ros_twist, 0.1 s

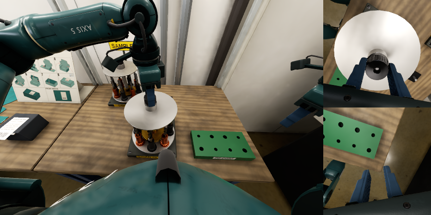R 318 -369 228, 1 0 -100, 51 -86 0, 26. L 376 52 250, 0 0 -100, 95 31 0, 39. Base. Camera 109 2 484, 69 3 -72, 4 -100 0

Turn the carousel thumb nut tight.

right_twist: {linear: {x: 0.000, y: 0.000, z: 0.000}, angular: {x: 0.00, y: 0.00, z: 0.00}}
right_gripper: {position: 0.026}
left_twist: {linear: {x: 0.000, y: 0.000, z: 0.000}, angular: {x: 0.00, y: 0.00, z: 0.00}}
left_gripper: {position: 0.029}
cmd_vel: {linear: {x: 0.000, y: 0.000}, angular: {z: 0.00}}
